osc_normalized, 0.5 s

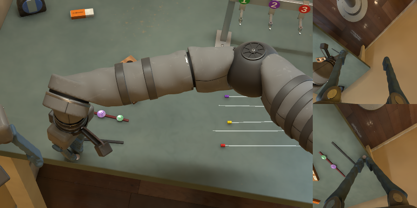R 600 13 28, 9 3 -100, -34 94 0, 7. L 527 182 269, 0 0 -100, 24 97 0, 124. Camera 96 208 1082, 40 -34 -85, -61 -79 3

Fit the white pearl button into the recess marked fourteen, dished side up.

[-0.003, -0.011, -0.157, 0.000, -0.001, 0.028, 0.86, 0.000, 0.000, 0.000, 0.000, 0.000, 0.000, -1.00]
